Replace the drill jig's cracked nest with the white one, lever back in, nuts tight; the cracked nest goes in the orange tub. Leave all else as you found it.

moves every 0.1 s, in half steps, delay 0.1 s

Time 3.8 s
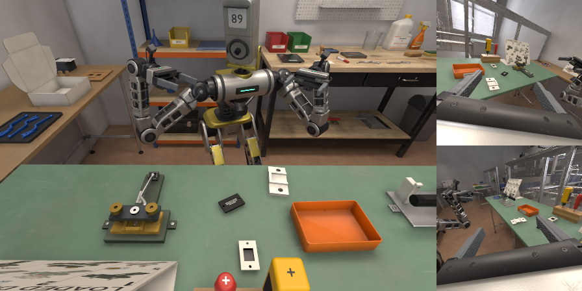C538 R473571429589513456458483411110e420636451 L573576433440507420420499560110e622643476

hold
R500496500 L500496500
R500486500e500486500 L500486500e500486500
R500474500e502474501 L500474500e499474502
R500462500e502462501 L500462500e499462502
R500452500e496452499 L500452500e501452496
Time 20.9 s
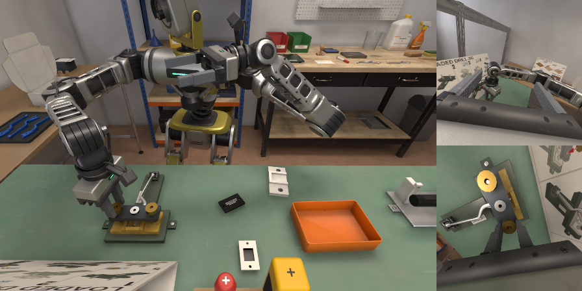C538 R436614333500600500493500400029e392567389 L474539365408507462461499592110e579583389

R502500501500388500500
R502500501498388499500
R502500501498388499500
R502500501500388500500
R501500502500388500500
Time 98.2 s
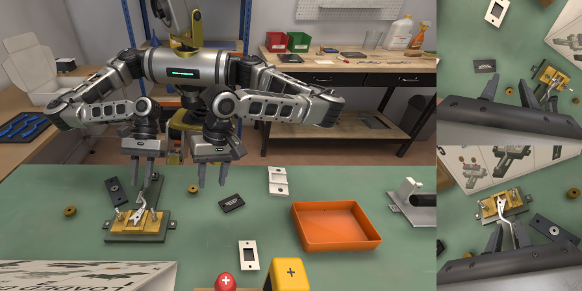C538 R445616352492577436401500512028e379584399 L495604344489598485405485473042e567566376

R500538500
R498534499
R500524500
R500512500
hold
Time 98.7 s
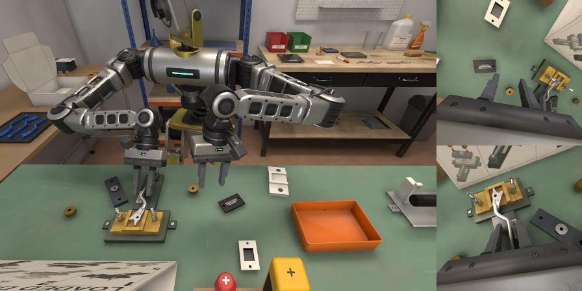C538 R445624352492576436401500512028e378589401 L495604344489598485405485473042e567566376

hold
R499500502500500500472
hold
hold
hold
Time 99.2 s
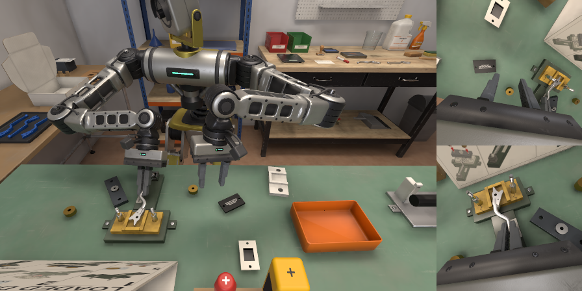C538 R445624352492576436401500512005e378589401 L495604344489598485405485473042e567566376

R500498500
R500484500
R501466498
R502454499
R502452501
R500454500
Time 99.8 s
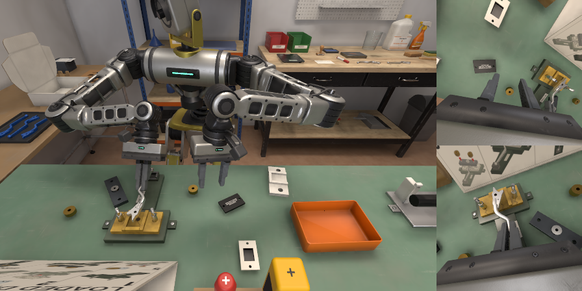C538 R445617352493577436401500512005e379586400 L495604344489598485405485473042e567566376

R498460499e499464489
R498476499e496468493
R500490500
hold
hold
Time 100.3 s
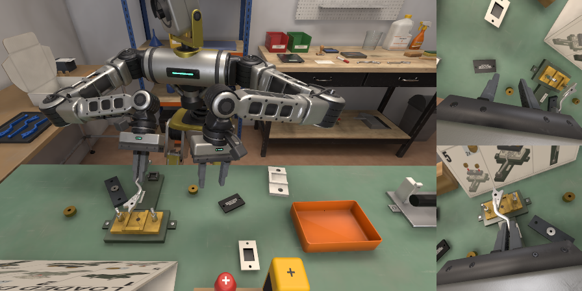C538 R445610352492577436401500512005e378580398 L495604344489598485405485473042e567566376

hold
R478498498500498500500 L488500497498512501536
R452498492500496500500 L477502493495524503500
R424496488500494500500 L467502490491532502500
R406494487500492500500 L465502490491536502500
R398492487500492500500 L465502490491536504500
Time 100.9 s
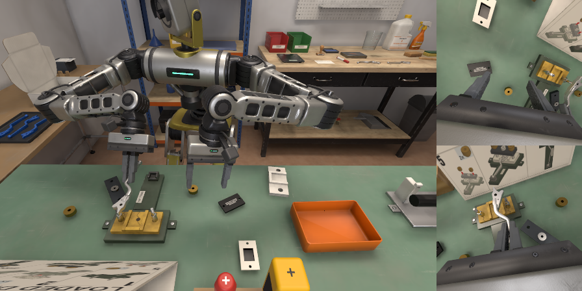C538 R433610350494577436400500509005e365578408 L490604342485597483402483491078e564567374

R396492486500492500500 L465502490491536504500
R398492485500492500500 L464502489491536504500
R400492485498492499500 L464500489489536503500
R418494488 L464500489489536503500
R442496493499496502500e477486543 L465502490491536504500
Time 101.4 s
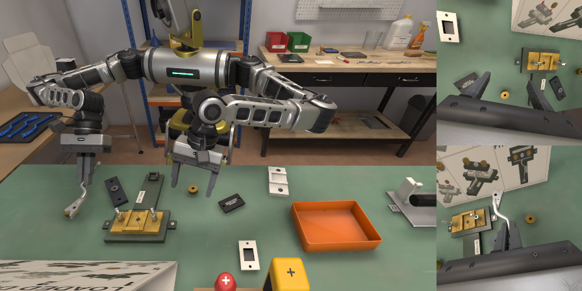C538 R406608347500576435400500501005e350575429 L480605340476595481405482526078e560569372

R470498495e491486518 L465504490491536504500
L465502492491536504500
L465502492491536504500
L465500492491536504500
L465500492491536504500
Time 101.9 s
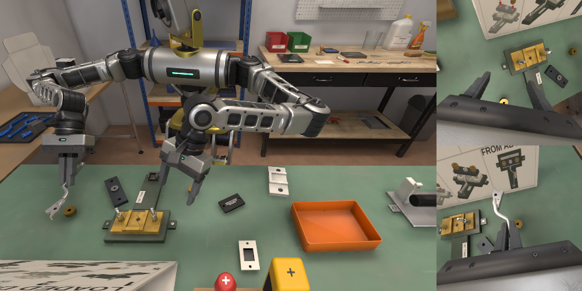C538 R401607346500577436400500500005e349573431 L472605337468593482418483554078e556570370

L465500492491536504500
L465502492491536504500
L465502492491536504500
L465502492491536504500
L467502492491536504500
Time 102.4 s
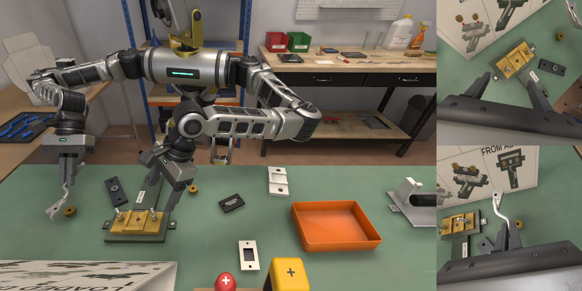C538 R401607346500576436400500500005e349573431 L463606335460591486441486580078e550571368

L467502492491536504500
L467502492491536504500
L465502492491536504500
L465502492489536503500
L466500494488536505500
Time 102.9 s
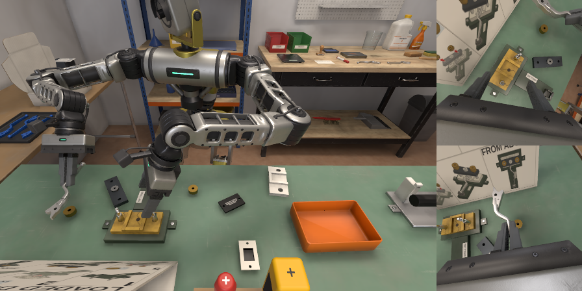C538 R401607346500576436400500500005e349573431 L453606333454589493471492595078e543573366

L468502495491534504500
L473514494493528502500
L481522494495520503500
L490518497498510501500
hold
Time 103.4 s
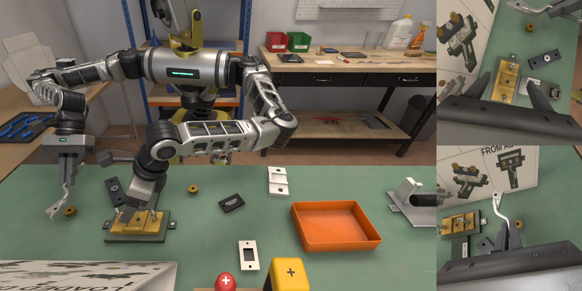C538 R401607346500577436400500500005e349573431 L446609331451587500498499600078e536575365

hold
hold
hold
L502520501
L500544500
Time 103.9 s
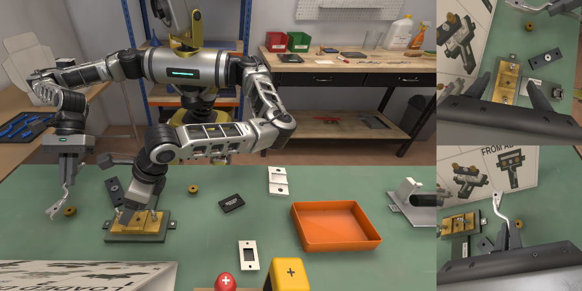C538 R401607346500576436400500500005e349573431 L445610331450587500500500600078e535575365

L500560500
L500562500
L500554500
L502538501
L500518500
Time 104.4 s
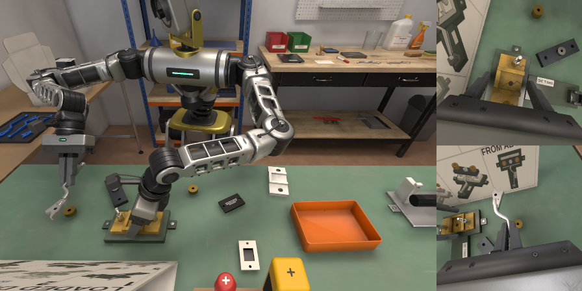C538 R401607346500577436400500500005e349573431 L446625331450587500500500600078e536582367

L500506500
hold
L500500500500500500460
L500500500500500500460
L500500500500500500460
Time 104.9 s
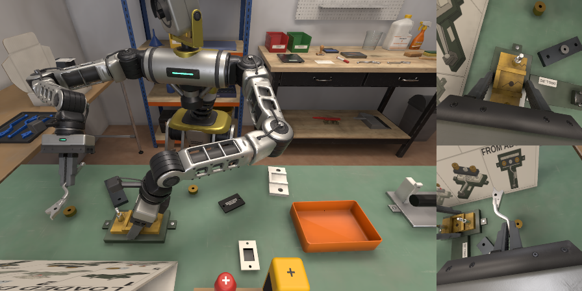C538 R401607346500576436400500500005e349573431 L446626331450587500500500600057e536583367

L500500500500500500490
L500496500500500500490
L500484500500500500490
L500470500
L500460500
L500456500
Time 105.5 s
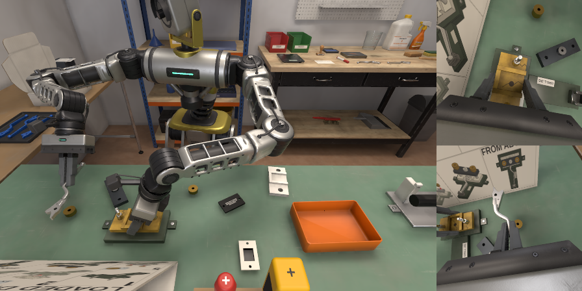C538 R401607346500577436400500500005e349573431 L446623331451587500500500600057e536581366

L500456500
L500456500
L500460500
L500464500
L500480500
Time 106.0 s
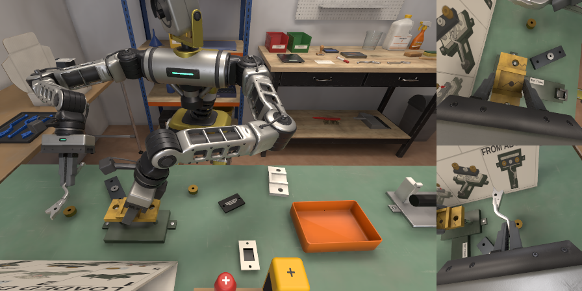C538 R401607346500576436400500500005e349573431 L446611331450587500500500600057e535575365

L500492500
hold
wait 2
L523496500
L552492501
L582488499
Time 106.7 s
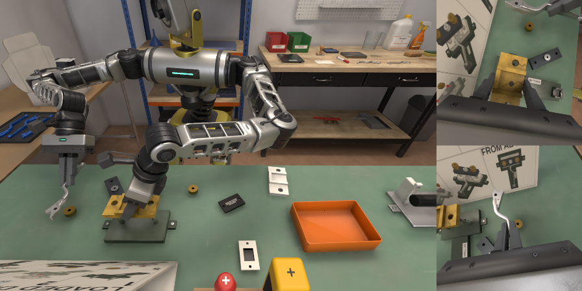C538 R401608346500576436400500500005e349573431 L449609331451587500500500600057e540575366

L600484500500500500500
L608484501
L608486501
L610490501500498500500
L610494501
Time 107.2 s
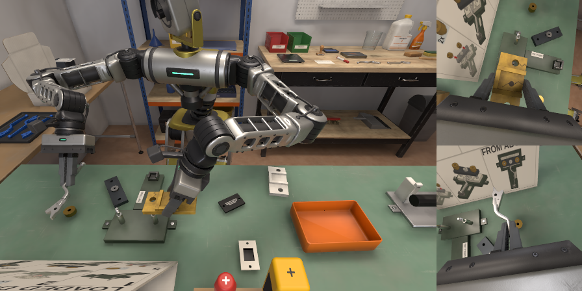C538 R401607346500576436400500500005e349573431 L473605331450587499499501600057e558574371

L610496501
L611498499e566486546
L611500499
L611500499500498500500
L610500501
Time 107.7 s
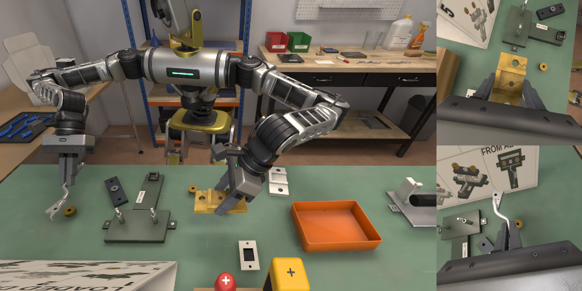C538 R401607346500577436400500500005e349573431 L502604331450587499498501600057e577572384

L611500499502498499500
L609500499
L609502499
L610506501
L610508501
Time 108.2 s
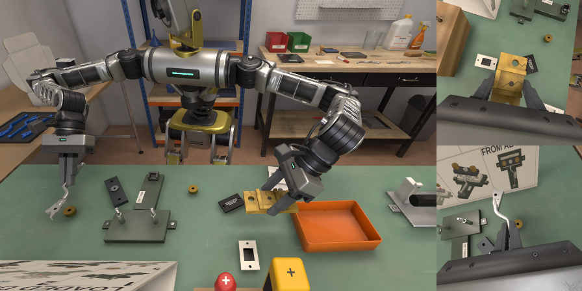C538 R401607346500576436400500500005e349573431 L534605331450587499497500600057e590570399

L608512501500498500500
L609516499
L609516499
L600520500501498498500
L571528500
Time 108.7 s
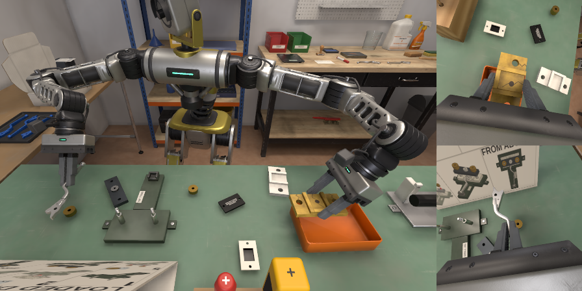C538 R401607346500576436400500500005e349573431 L563608331450586498496500600057e593569404

L537536501
L513526500
hold
L500500500
hold
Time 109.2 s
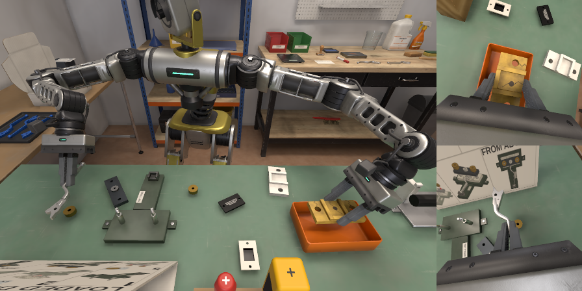C538 R401607346500576436400500500005e349573431 L571614331451587498495500600057e593570405

hold
L504512493
L508526488
L507542490
L503550497
L500548500
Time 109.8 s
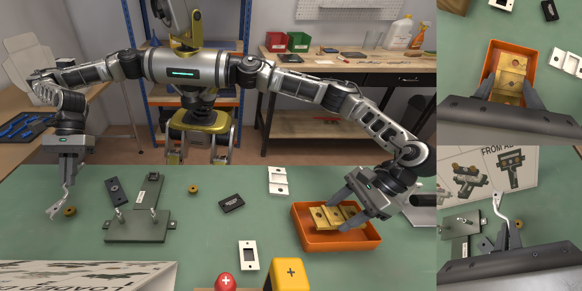C538 R401607346500577436400500500005e349573431 L572621330450587498495500600057e591572402

L500542500
L500530500
L500520500498500499510
L500508500500500500509
L500504500
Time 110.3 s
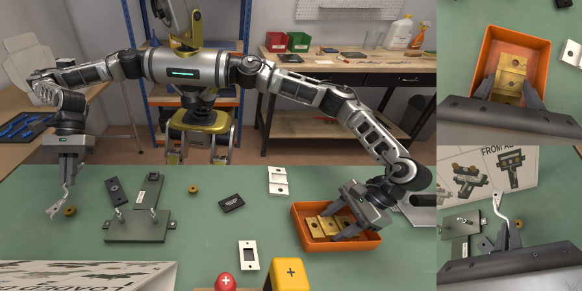C538 R401607346500577436400500500005e349573431 L572629330451587497495500600059e591574402

hold
hold
hold
L500476500
L500446500500502500500
L499416502498504499500
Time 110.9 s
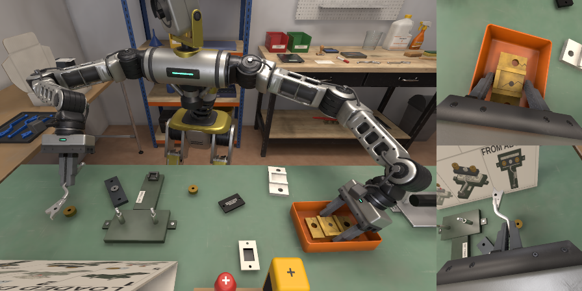C538 R401608346500577436400500500005e349573431 L572626329450587498495500600066e591573402

L495408509499508498514
L485430531498530491500e507474506
L475464551498554485500
L468492566495570480500
L467508570494576479500
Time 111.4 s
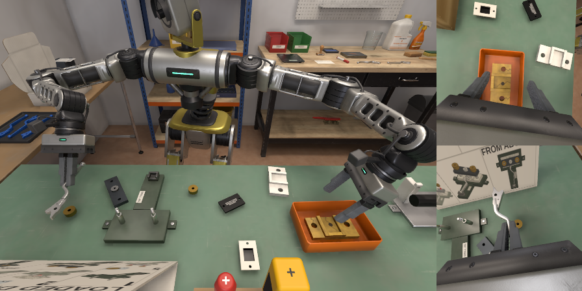C538 R401607346500576436400500500005e349573431 L568610337459591509524502597080e593568405

L467512571491578481500
L465512569487578481500
L466512567484576483500
L464510565483576487500
L463510562483578489500
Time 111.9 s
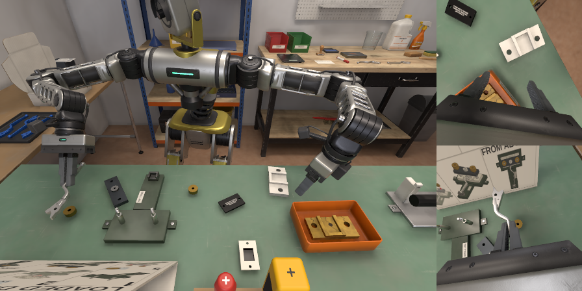C538 R401607346500577436400500500005e349573431 L559613356487598517582501558080e597566413

L462510560479578492500
L462510558478574496500
L465512554482568499500
L474520540488550499500
L483528524492530500500
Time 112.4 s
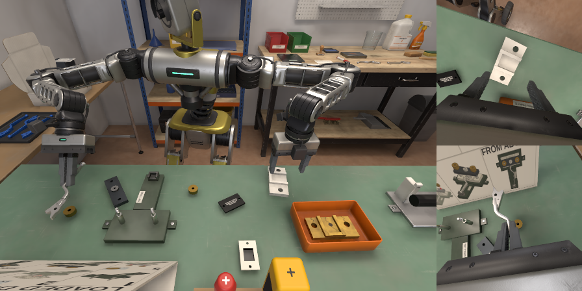C538 R401607346500576436400500500005e349573431 L550615369499600503600501499080e599562421

L493522510
hold
hold
L501500498500500500500
hold
hold
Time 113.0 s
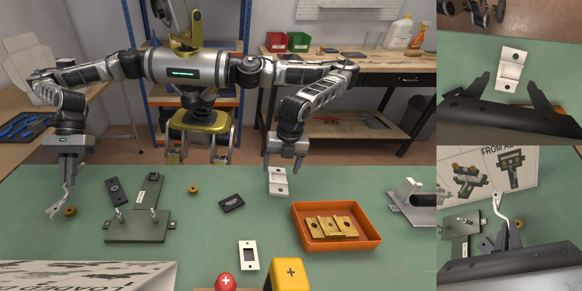C538 R401607346500576436400500500005e349573431 L548619373500600499599500486080e600561423

hold
L500516500
L500532500
L500542500
L500546500
L500538500500502500500
